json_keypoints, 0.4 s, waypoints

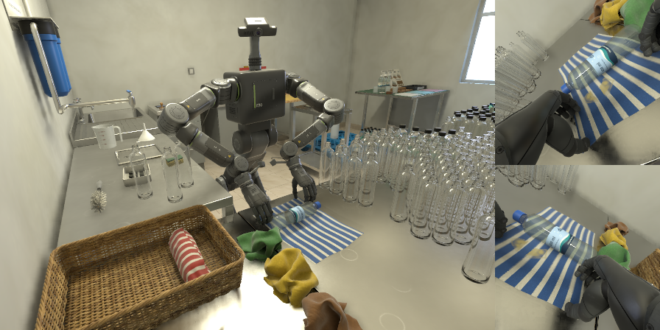R 406 -285 16, 4 16 -99, 100 -5 3, 53, tips 15 13 124, 21 81 126, 4 81 125, -12 82 122, -27 84 109. L 406 -76 15, 2 0 -100, -100 5 -2, 54, tips 14 -13 124, 21 -81 125, 4 -81 126, -13 -81 122, -28 -84 109. Base. Camera 1121 -832 604, -77 52 -38, 57 82 -4
{"right": {"points": [401.2, -304.9, 133.8, 369.3, -283.4, 14.4, 442.6, -287.3, 16.7], "thumb": [14.6, 12.6, 124.1], "index": [20.9, 81.1, 125.7], "middle": [3.9, 80.9, 124.8], "ring": [-12.3, 81.9, 121.7], "little": [-27.0, 84.1, 109.0]}, "left": {"points": [403.5, -75.8, 135.0, 369.0, -74.1, 14.3, 442.4, -77.9, 15.7], "thumb": [14.1, -12.6, 124.3], "index": [21.3, -80.9, 125.3], "middle": [3.6, -81.4, 125.5], "ring": [-12.7, -81.3, 122.0], "little": [-27.9, -84.1, 109.5]}, "base": [0.0, 0.0, 0.000]}

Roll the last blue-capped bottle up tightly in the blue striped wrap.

{"right": {"points": [401.7, -305.9, 130.0, 374.9, -284.6, 10.8, 436.9, -288.0, 12.5], "thumb": [15.7, 23.6, 123.1], "index": [20.9, 75.1, 124.7], "middle": [4.0, 78.9, 124.8], "ring": [-12.3, 75.9, 121.7], "little": [-28.0, 78.1, 109.0]}, "left": {"points": [403.4, -75.4, 131.2, 374.4, -73.8, 10.6, 437.2, -77.0, 11.8], "thumb": [15.1, -22.6, 124.2], "index": [21.3, -75.9, 125.3], "middle": [3.6, -78.4, 125.5], "ring": [-12.7, -75.3, 122.0], "little": [-27.9, -77.1, 109.4]}, "base": [-0.3, 0.1, 0.000]}
